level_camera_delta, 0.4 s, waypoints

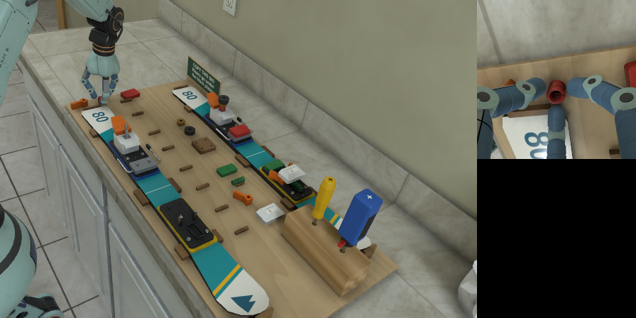R -319 714 1135, -11 99 2, 99 11 -7, 24, tips 0 -20 146, 17 10 146, -18 10 146. Base. Camera 750, 8 62 78, 99 -13 0

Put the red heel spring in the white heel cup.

R500501500500500500492t500504500i496498500m504498500 B500500500
